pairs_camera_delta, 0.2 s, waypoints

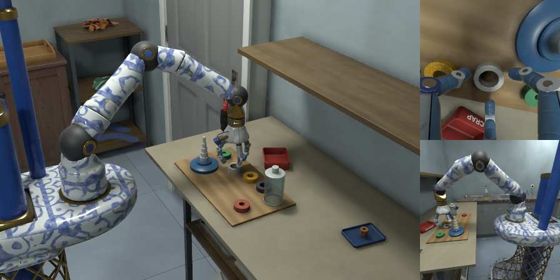R 90 75 1804, 0 88 48, -23 -47 85, 66, tips 0 -41 147, 35 20 147, -35 20 147. Base. Camera 982, 0 -88 -48

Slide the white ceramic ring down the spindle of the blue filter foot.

position x=-1 y=+14 z=+4 rotation rx=-0.1 ry=+0.0 rz=+0.1 grip=+1 thumb thumb_x=+0 thumb_y=+0 thumb_z=+0 index index_x=+0 index_y=+0 index_z=+0 middle middle_x=+0 middle_y=+0 middle_z=+0 | base forward=+0 left=+0 turn_left=+0.0
